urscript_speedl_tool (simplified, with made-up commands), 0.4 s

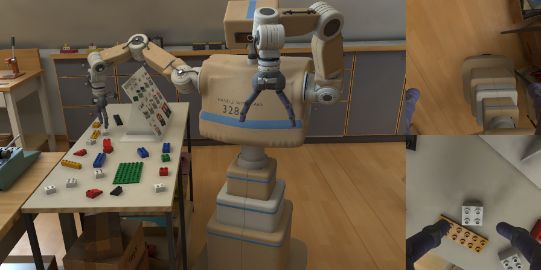R -491 607 1676, 0 100 0, 52 0 -86, 56, tips 0 -36 146, 0 36 147. L 177 374 1025, 0 100 0, -94 0 35, 126, tips 0 75 146, 0 -74 147. Base. Camera 666, -1 38 93, 100 3 0

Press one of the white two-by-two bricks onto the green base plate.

right: speedl(in_tool([0.000, -0.009, 0.003, 0.00, 0.00, 0.00]), a=5)
right: rq_move(143)
right: set_thumb([0.000, 0.000, 0.000])
right: set_index([0.000, 0.000, 0.000])
left: speedl(in_tool([0.000, 0.000, 0.000, 0.00, 0.00, 0.00]), a=5)
left: rq_move(0)
left: set_thumb([0.000, 0.000, 0.000])
left: set_index([0.000, 0.000, 0.000])
set_base([0.000, 0.000, 0.000])
